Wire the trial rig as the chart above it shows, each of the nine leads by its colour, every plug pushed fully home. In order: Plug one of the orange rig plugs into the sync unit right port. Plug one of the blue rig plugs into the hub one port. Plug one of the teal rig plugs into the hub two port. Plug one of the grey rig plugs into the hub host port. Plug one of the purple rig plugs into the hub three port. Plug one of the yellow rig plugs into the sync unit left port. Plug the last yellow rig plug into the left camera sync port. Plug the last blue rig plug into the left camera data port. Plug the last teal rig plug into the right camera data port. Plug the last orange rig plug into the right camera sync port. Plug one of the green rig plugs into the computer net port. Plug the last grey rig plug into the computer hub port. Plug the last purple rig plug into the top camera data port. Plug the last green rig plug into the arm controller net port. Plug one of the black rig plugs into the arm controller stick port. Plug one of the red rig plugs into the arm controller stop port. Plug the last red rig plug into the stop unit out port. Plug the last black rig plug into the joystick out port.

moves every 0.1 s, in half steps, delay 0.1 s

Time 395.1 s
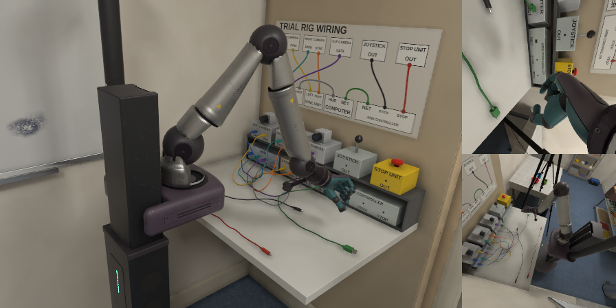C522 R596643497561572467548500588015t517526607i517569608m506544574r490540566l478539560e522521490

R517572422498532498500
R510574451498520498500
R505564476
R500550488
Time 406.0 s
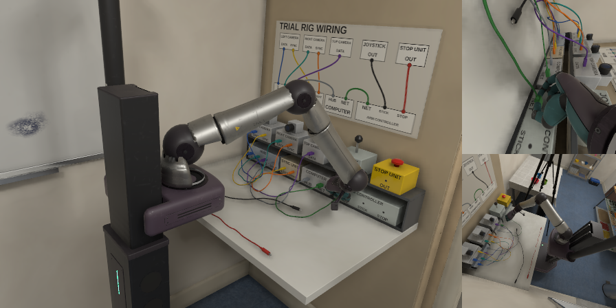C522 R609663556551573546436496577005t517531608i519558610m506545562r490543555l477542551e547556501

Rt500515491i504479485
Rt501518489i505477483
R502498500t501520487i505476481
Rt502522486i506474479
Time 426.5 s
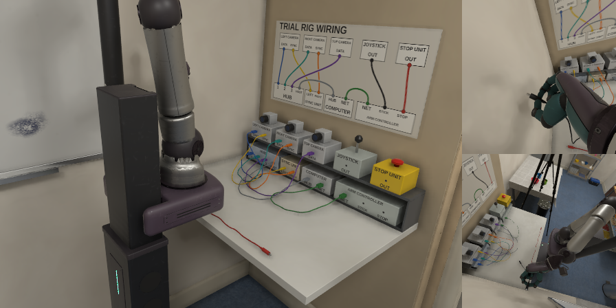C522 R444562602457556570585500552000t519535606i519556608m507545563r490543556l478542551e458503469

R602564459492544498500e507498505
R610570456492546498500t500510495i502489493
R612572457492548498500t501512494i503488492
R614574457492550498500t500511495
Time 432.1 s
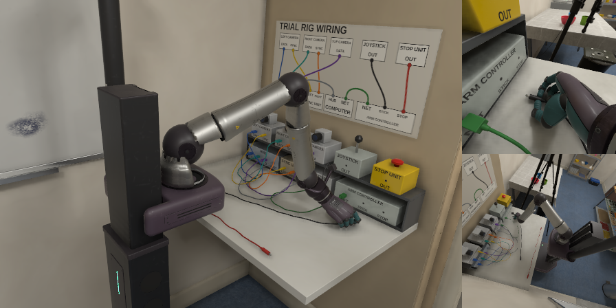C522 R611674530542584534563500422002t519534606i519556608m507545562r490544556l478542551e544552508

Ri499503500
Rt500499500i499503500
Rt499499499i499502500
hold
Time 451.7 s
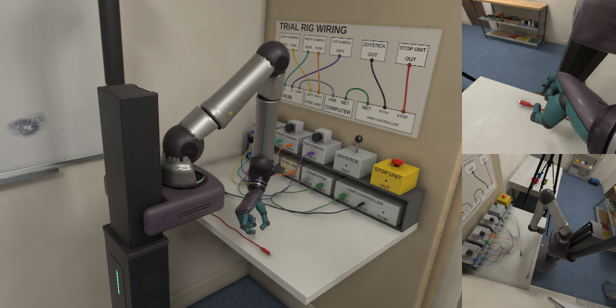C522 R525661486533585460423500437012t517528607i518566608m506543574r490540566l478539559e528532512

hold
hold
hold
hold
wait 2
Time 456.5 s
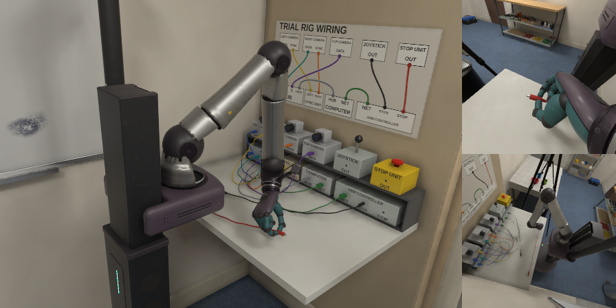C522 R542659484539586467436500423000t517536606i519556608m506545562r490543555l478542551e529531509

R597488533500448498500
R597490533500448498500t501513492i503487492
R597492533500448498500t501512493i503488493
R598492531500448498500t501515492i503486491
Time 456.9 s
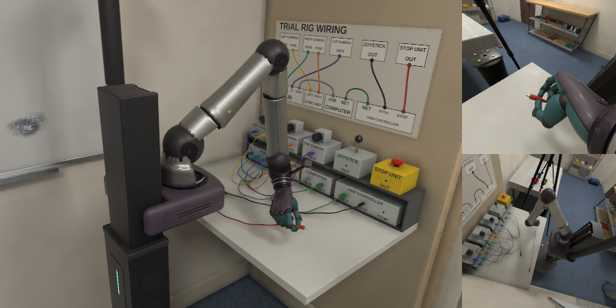C522 R558658490547586480460500408000t518536606i519556608m506545562r490543556l478542551e528530510

R598490531500448498500t502517490i504484489
R598490531500448500500t502519488i504482487m500500501
R600490532500448500500t503521486i505480486
R600490532500448500500t503523484i505479484
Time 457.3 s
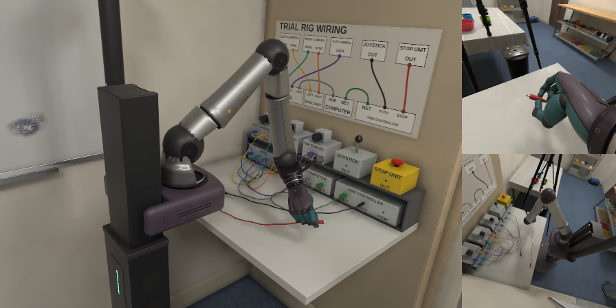C522 R574656496551586494487500401000t518536606i519556608m506545562r490543556l478542551e528530510

R600492532500448498500
R600492532500448498500
R600492532500448498500
R600490530500448498500
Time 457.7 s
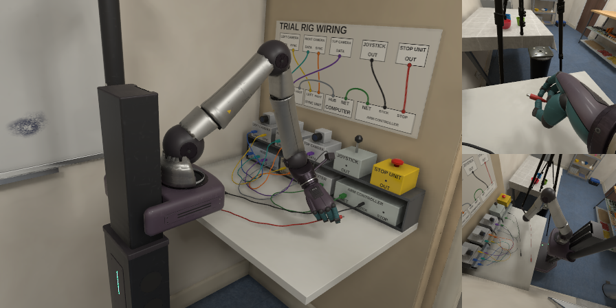C522 R590655502550586508516500401000t518536606i518556608m506545563r490543556l478542551e529531509

R600490530500448498500
R602492532500448500500
R607500537500448500500
R612508544500450500500
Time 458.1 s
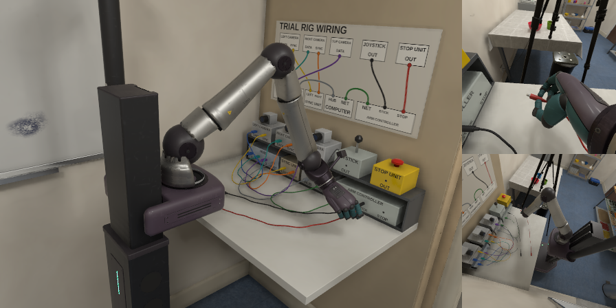C522 R607654507546586522543500410000t518536606i518556608m506545563r490543556l478542551e531532507

R608522550502460498500
R598536552502470498500
R578542548
R559540540
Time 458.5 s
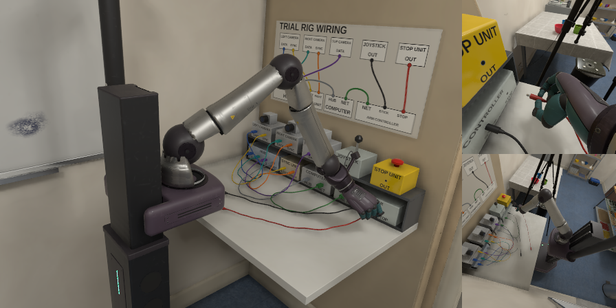C522 R623658516540586532561500421000t518536606i518556608m506545563r490543556l478542551e537540506

R542534533
R530526524500498500500
R517518516t502519488i504481486m500501499
Rt501515491i503485490m500501498r500501499l500501499
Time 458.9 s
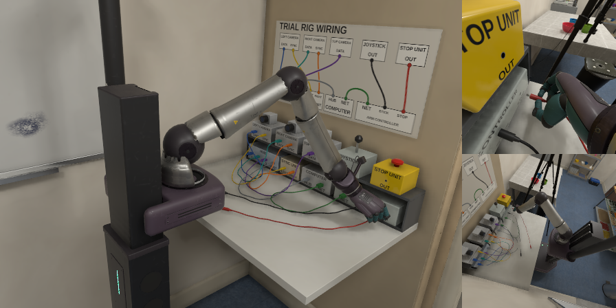C522 R631663521540586533563500422000t518536606i518556608m506545563r490543556l478542551e542548508

Rt501510494i503489493
hold
Rm500500501l500499500
hold
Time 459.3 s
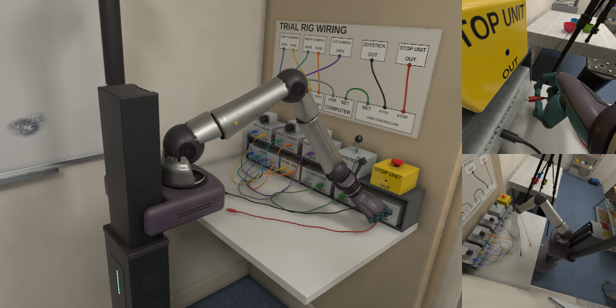C522 R631664521540586533563500423000t516536606i526554607m506546561r490544555l478543550e542550509

hold
Rt504511494r500499501l501500501
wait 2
R507500495498506502500t505512494i494491495
R514502493493512505500
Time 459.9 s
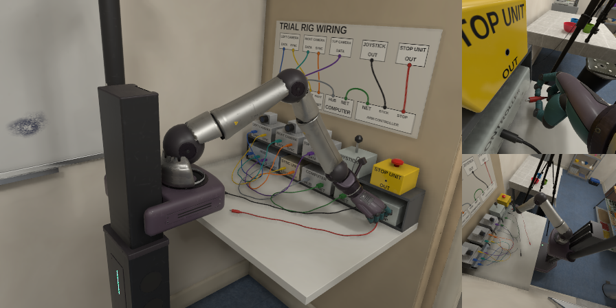C522 R631664521540586533563500423000t516536606i526554607m506546562r490543556l478542551e542550509

R520504490490516508500e509524506
R518506489490516510500t506512493i495490493e512526500
R513506494494512509500e511522498
R509502498
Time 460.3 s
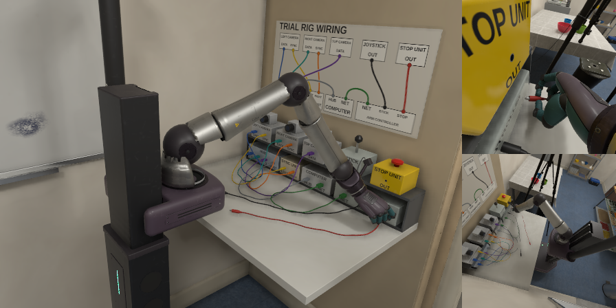C522 R634665520538589525557499418000t517536607i522556608m506546562r490543556l478542551e544553509

R506500501i501491495
R505498507
R499496514
R494494521
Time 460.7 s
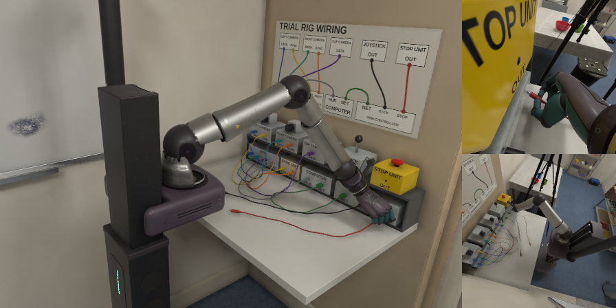C522 R635666520537590524555499417000t521536606i519556608m506546562r490543556l478542551e545554509

R494492521i502489494
Rt501514492i503486491
Rt500516491i504484489
Rt499518489i504482487
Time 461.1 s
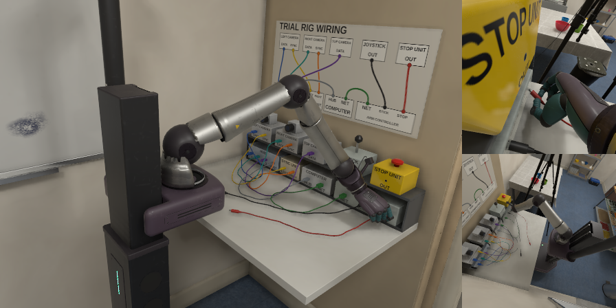C522 R635665522537590524555499416000t523537606i518557609m506546562r490543556l478542551e544554510

Rt500520487i505480485
Rt500521485i506478483
R501496504
Rt499521486
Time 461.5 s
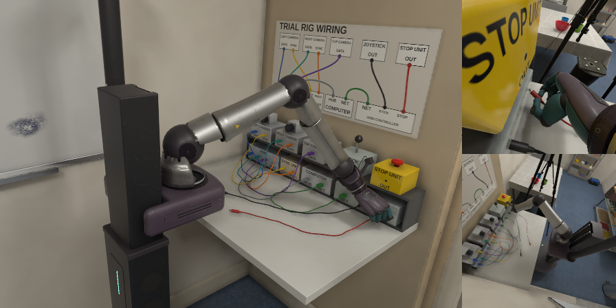C522 R634665522537590524555499416000t523538606i518557608m506546562r490543556l478542551e544554510

hold
hold
R505498495
R509500487
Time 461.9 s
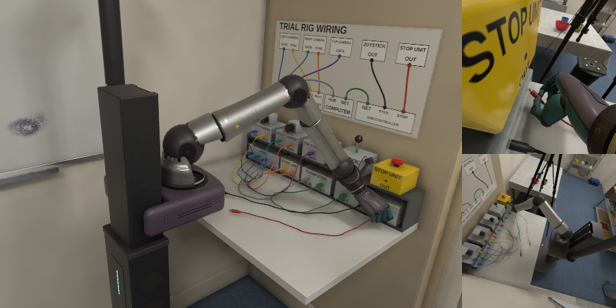C522 R634665522537590524555499416000t523538606i518557608m506546562r490543556l478542551e544554510

R507500483
R505498487
R500498492
Rt500519487i505479484
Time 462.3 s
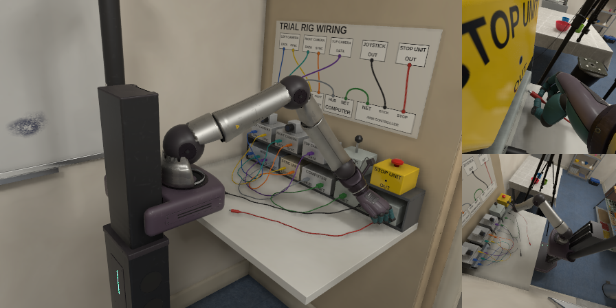C522 R636666520537590524555499417000t521538606i518557608m506546562r490543556l478542551e545554509

Rt499515491i504482488m500500499r499501499l500500499
Rt498511494i503486491r499501498l500501499
Rt498508495i503488492r500501499
hold
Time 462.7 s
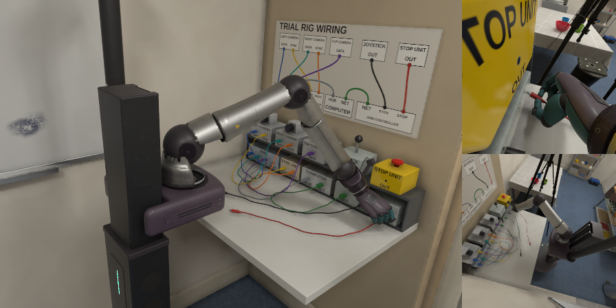C522 R635666520537590524555499417000t519537606i518557608m506546561r490544555l478542550e545554509

Rt500509495m500500501r500500501l500499501
hold
R494498497
R491498492
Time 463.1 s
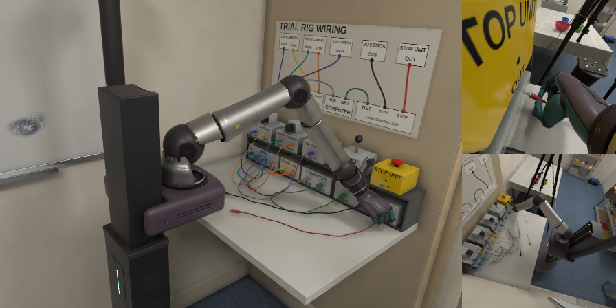C522 R635666520537590524555499417000t518536606i519556608m506546562r490544556l477542551e545554509

R487498491
R489498492
R491500494
hold
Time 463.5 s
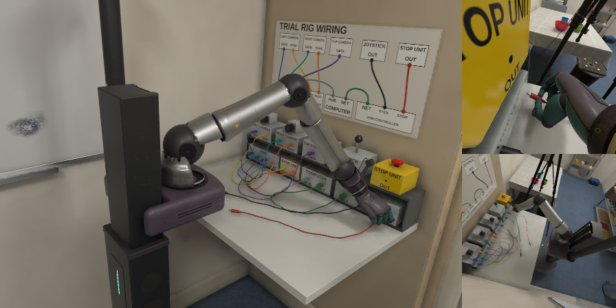C522 R634666519537590524555499417000t518536606i519556608m506546562r490544556l477542551e544553509

hold
hold
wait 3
R495496505500494500500
R491494513500490500500
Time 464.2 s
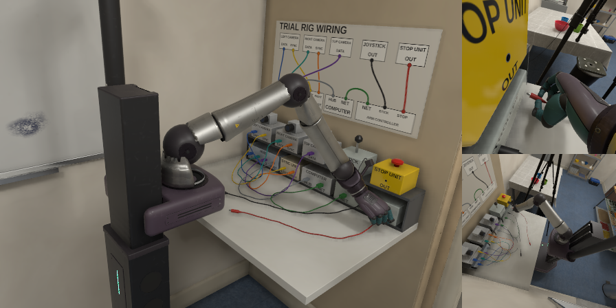C522 R634666518537590524555499417000t518536606i519556608m506546562r490544556l477542551e544553509

R488494520500484500500
R486494522500484500500
R491496517500488500500
R498496512
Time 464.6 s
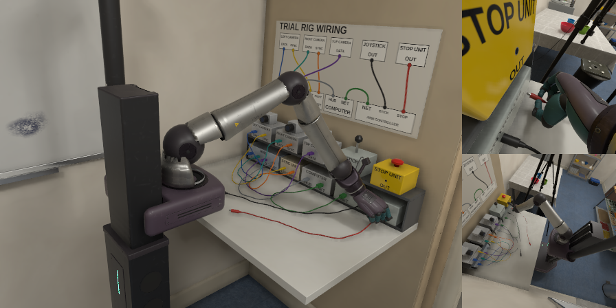C522 R632665522535590527562499421000t518536606i519556608m506546562r490544556l477542551e543552509

R503498507
R505498507
R506496503
R506494503
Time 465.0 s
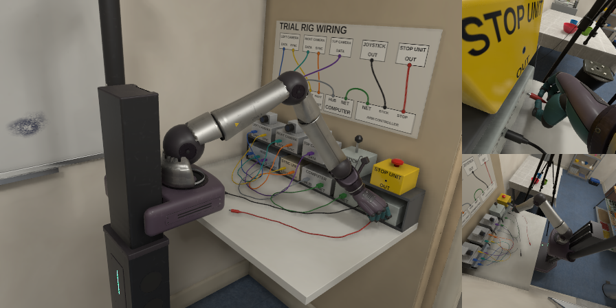C522 R633665523535590527563499422000t518536606i519556608m506546562r490544556l477542551e543552510

R506494501
hold
Rt501511494i503487492l501500500
Rt502514493i503485491
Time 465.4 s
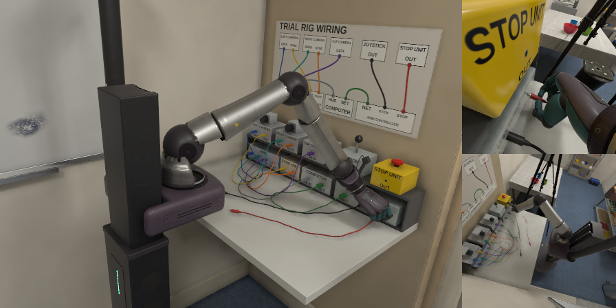C522 R633665523535590527563499422000t517536606i519556608m506546562r490544556l477542551e543552509

Rt503516491i504483489
Rt502518489i504482487
Rt503521486i505479484
Rt503522485i505478483
hold
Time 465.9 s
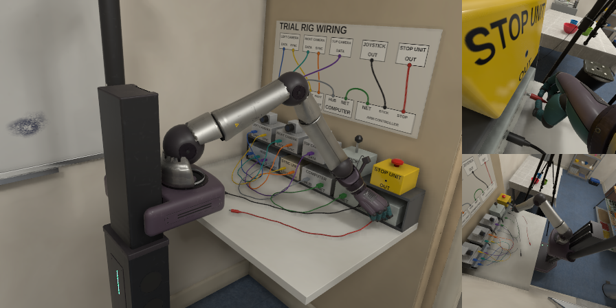C522 R634665523535590527563499422000t517536606i519556608m506546562r490544556l478542551e543552509

hold
R500494502511500508500
R502492502523500517500
R504492503532500523500
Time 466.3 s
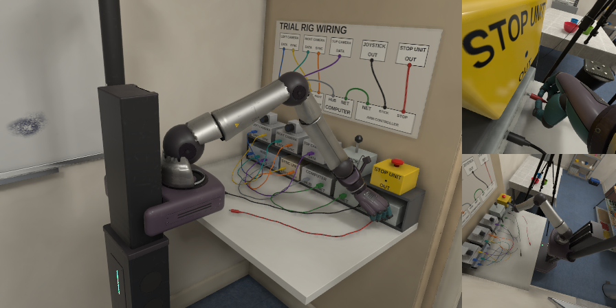C522 R633665523533590529563502422000t517536606i519556608m506546562r490544556l478542551e543552509

R505492505538500526500
R507494505538500526500
R507492507538498524500
R507490507529498516500
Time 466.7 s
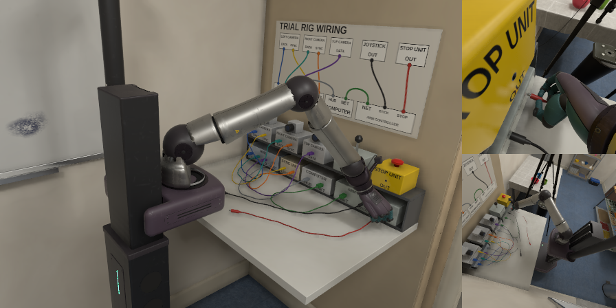C522 R633665524521587546560525424000t517537606i519556608m506546562r490544556l478542551e547552493

hold
hold
hold
hold
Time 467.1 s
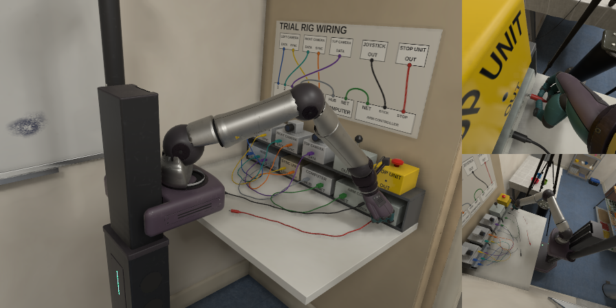C522 R634665524516583554559536427000t516537606i518557608m506546562r490544556l478542551e549555483

hold
hold
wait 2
R502494509492500490500
R502494511481500482500
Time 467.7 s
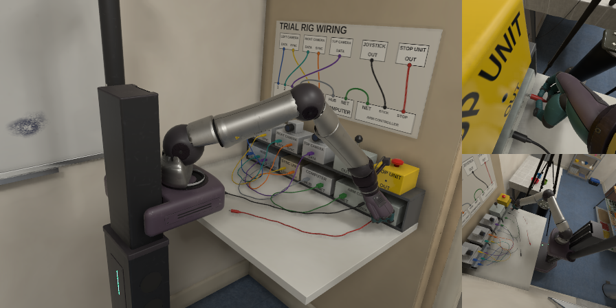C522 R634665524516583554558536427000t516537606i518557608m506546562r490544556l478542551e549555482

R504492513472500474500
R504490513469500470500e471480635
R504490513468500467500t505522486i505478482e468490641
R504490513467500469500e466502634
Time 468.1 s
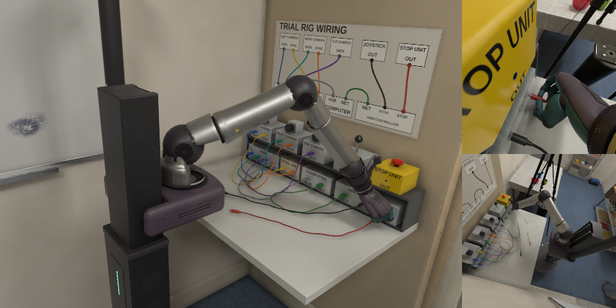C522 R634665524526587542561518423000t516537606i518557608m506546562r490544556l478542551e547552495

R504490513467498469500e466512620
R504490513467498469500
R504490513467498469500
R502490513467498471500
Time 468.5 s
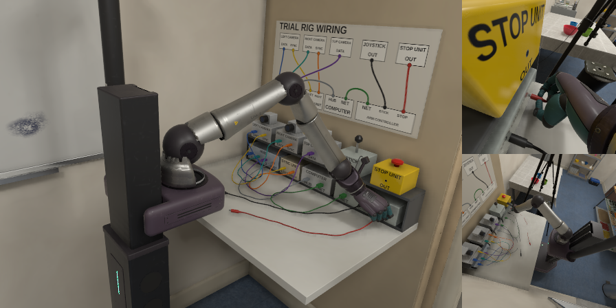C522 R635665524540588526563495422000t516537606i518557608m506546562r490544556l478542551e542553515

R502490513476498477500
hold
hold
hold
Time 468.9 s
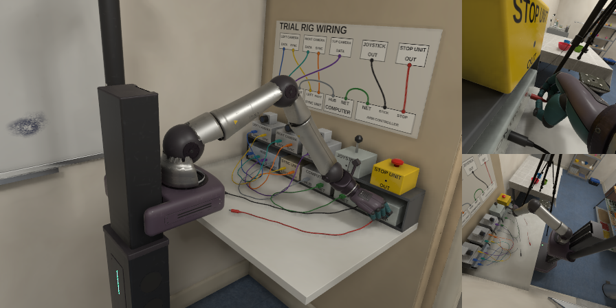C522 R635665523549586515561478424000t516537606i518557608m506546562r490544556l478542551e539557524

hold
hold
R504490511511500506500
R504490511521500516500
R506488509530498522500
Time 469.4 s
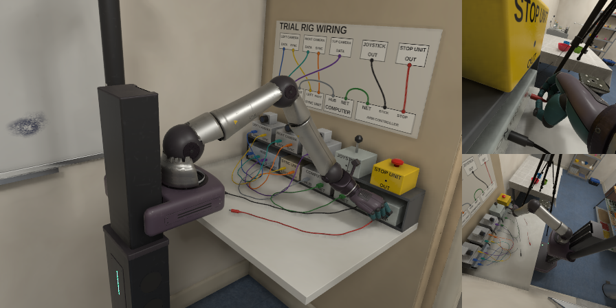C522 R635665523549586515561479424000t516537606i518557608m506546562r490544556l478542551e539557524

R506490509534498525500
R506490509536498525500
R504490509536498525500
R504490509536498525500
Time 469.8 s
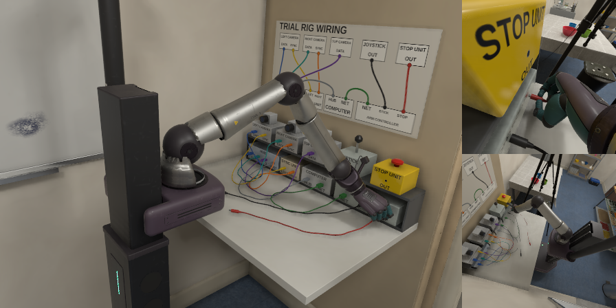C522 R635665524537588529562499422000t516537606i518557608m506546562r490544556l478542551e542553514

R504492509536498525500
R506490509537498528500
R507490507536496525500
R507490507527496518500
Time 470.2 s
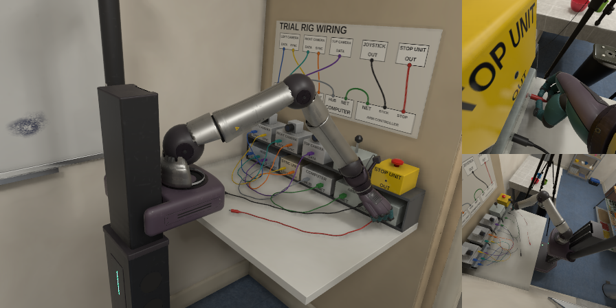C522 R634665524525586545560523423000t516537606i518557608m506546562r490544556l478542551e546552496

R506490509517498509500t507521486
hold
hold
hold
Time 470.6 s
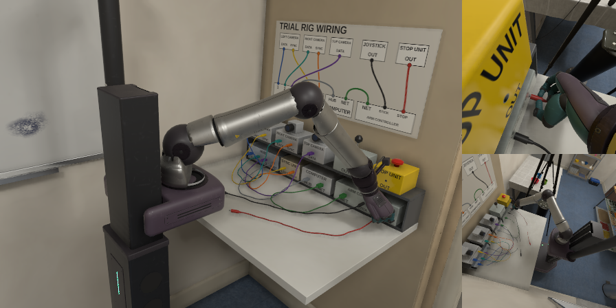C522 R634664525517582554558536427000t516537606i519557608m506546562r490544556l478542551e549555484

R504490509502498498500
hold
hold
R503492507498500498500
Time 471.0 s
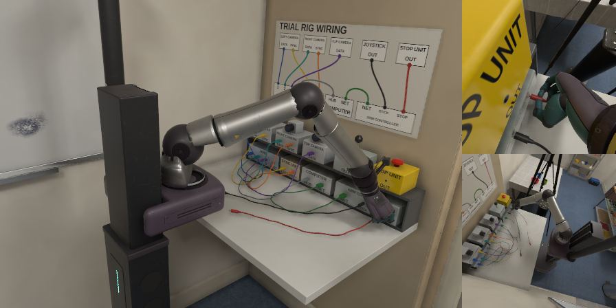C522 R634664525517582555558536427000t517537606i519557608m506546562r490544556l478542551e549555484

R503490507490500490500
R502490509481500482500
R504490511472500474500
R504490513469500471500e469484635
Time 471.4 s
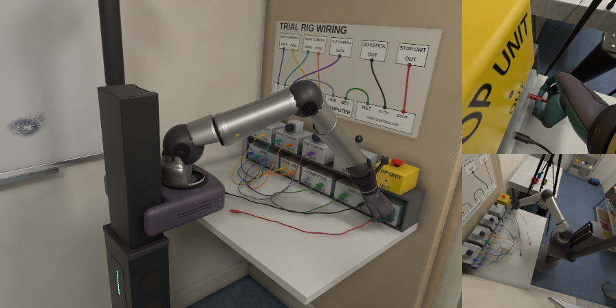C522 R635664525520584551559531426000t518537606i519557608m506546562r490544556l478542551e548554488

R504488513467500471500
R504488513467498471500
R504488513467498469500
R504490513467498469500
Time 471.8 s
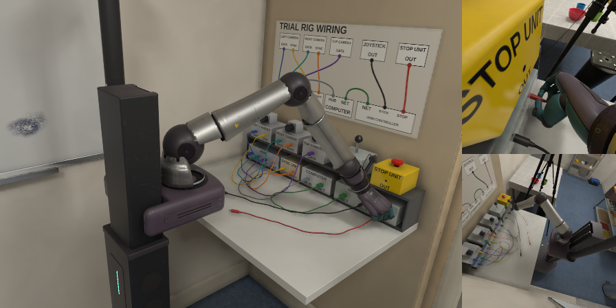C522 R635664525532588536562510422000t518537606i518557608m506546562r490544556l478542551e544552508

R502490513465500469500
R501490515467500471500
R502490513476498477500
Ri506478481
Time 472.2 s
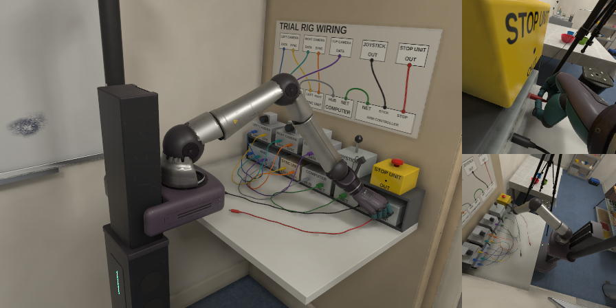C522 R635664524545587520562486423000t518537606i518557609m506546562r490544556l478542551e539556523

hold
hold
hold
R504490513
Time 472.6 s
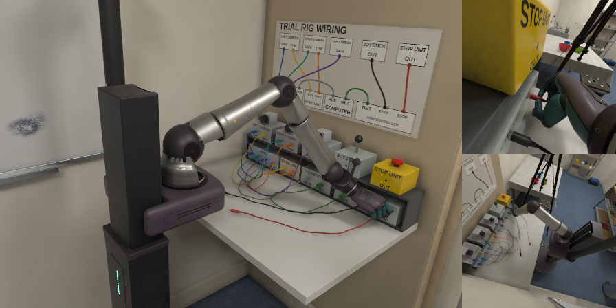C522 R636664524549586515562478424000t518537606i518557608m506546562r490544556l478542551e538558527

hold
hold
R504490513511500506500
R504490511520500514500
R506490511529500520500
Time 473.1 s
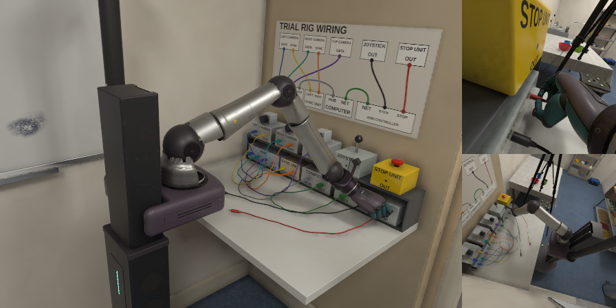C522 R636664524548586516561480424000t518537606i518557608m506546562r490544556l478542551e538558527

R506490511528498522500
R506490511524498515500
hold
hold
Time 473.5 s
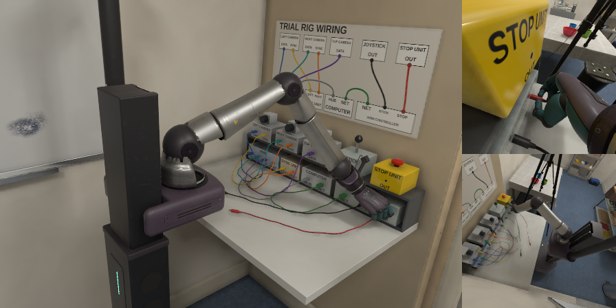C522 R635664525539588528562497422000t517536606i518557608m506546562r490544556l478542551e541554518

R506490513504498501500
hold
hold
hold
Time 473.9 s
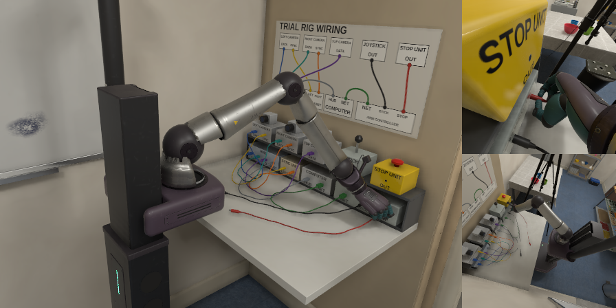C522 R635664525538588529562499422000t517536606i518557608m506546562r490544556l478542551e541553516

R502492509
R499492504t504517490i504482486
R498494500t501506497i501493496
R495496495t500499500i500501500
Rt500497500i500503500
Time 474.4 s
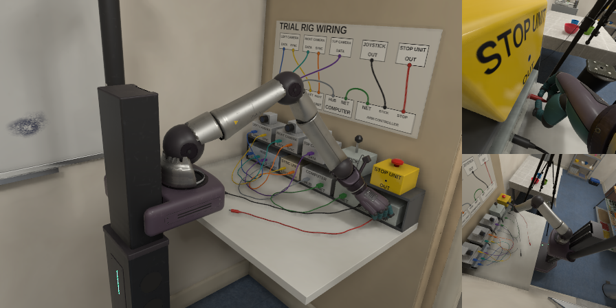C522 R635664525538588530563500422000t517536606i518557608m506546562r490544556l478542551e541553516

Rt500494502i499505500
Rt500494500i499506499m500499505r500498503l501498504
R496496497t500497499m500499506r500496504l500499503
R489488492t500500499i500502500m500498508r500498504l501498506e490490508
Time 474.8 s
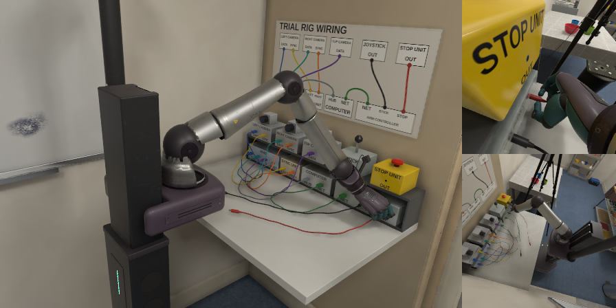C522 R635664524538587530563500422007t517531608i518562608m506545563r490543556l478541551e541552516

R480476486500498500500m500499507r500497504e484476509
R467464481500496500500i500499500r500500506l500500503e474460509
R456454477500490500500m500500503l500500502e466446506
R439456478500482500500m500500502l500500502e465438489
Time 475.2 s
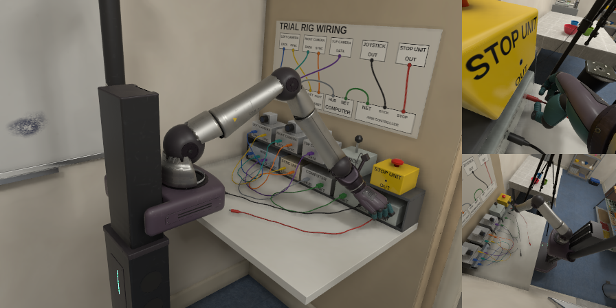C522 R633661523538587531564500423008t517531607i518564608m506543572r490539562l478539557e539549517

R424460481500474500500e474428448
R415468487500466500500r500500501e486428407
R409474496500456500500
R407482504502450500500t500497500i500503500
